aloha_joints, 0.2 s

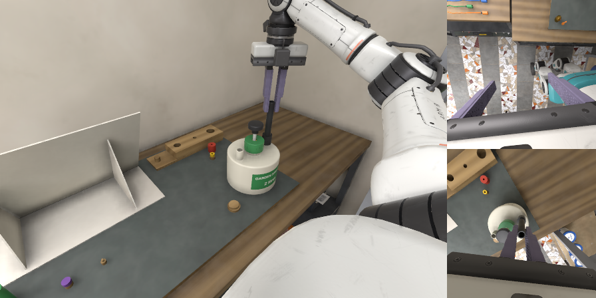R joints 128 80 -104 73 89 -114 41, 377 -604 250, 0 0 -100, -76 -65 0, 18. L joints 20 120 26 117 -39 112 -140, 230 340 371, 0 0 -100, 0 -100 0, 128. Torso joints 380. Base. Head -51 35. Camera 124 -69 506, 51 -64 -57, -78 -62 0
[0.344, 2.097, 0.455, 2.047, -0.679, 1.949, -2.448, 1.00, 2.229, 1.398, -1.808, 1.268, 1.547, -1.996, 0.712, 0.14, 0.380, 0.000, 0.000, 0.000, -0.899, 0.611]

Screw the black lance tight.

[0.339, 2.105, 0.460, 2.037, -0.674, 1.951, -2.452, 1.00, 2.306, 1.400, -1.908, 1.277, 1.567, -1.978, 1.197, 0.00, 0.377, 0.000, 0.000, 0.000, -0.899, 0.611]
